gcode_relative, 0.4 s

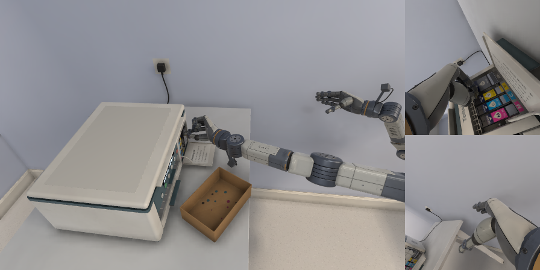R 505 -21 868, 62 77 -19, 78 -62 2, 96, tips 15 -12 123, 21 106 124, 4 106 125, -13 107 122, -28 104 102. L 729 505 859, 70 70 -14, -70 71 0, 0, tips 15 -36 122, 18 -44 122, 6 -44 71, -10 -40 63, -21 -39 57. Camera 102 838 1448, 64 -41 -65, -59 -81 -7

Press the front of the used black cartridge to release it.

T2 G91 G1 X-1.9 Y-4.1 Z-0.9 A0.0 B0.0 C0.0 S12.2
T2 M100 (thumb) -3.2 29.2 10.0
T2 M100 (index) -6.7 -41.2 13.0
T2 M100 (middle) 0.0 0.0 4.2
T2 M100 (ring) 0.1 0.1 4.0
T2 M100 (little) -0.5 0.0 2.4
